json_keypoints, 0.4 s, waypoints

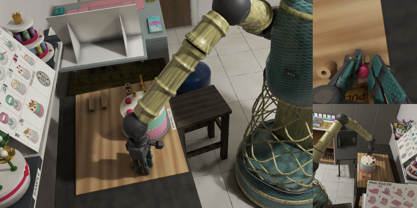R 839 -263 30, 0 0 -100, 94 34 0, 24. Camera 1337 366 1104, -50 -52 -69, -64 76 -11
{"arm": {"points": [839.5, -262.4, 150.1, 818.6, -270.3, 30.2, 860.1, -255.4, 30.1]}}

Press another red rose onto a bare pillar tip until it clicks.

{"arm": {"points": [839.6, -262.7, 158.8, 823.8, -268.8, 38.8, 855.2, -257.5, 38.7]}}
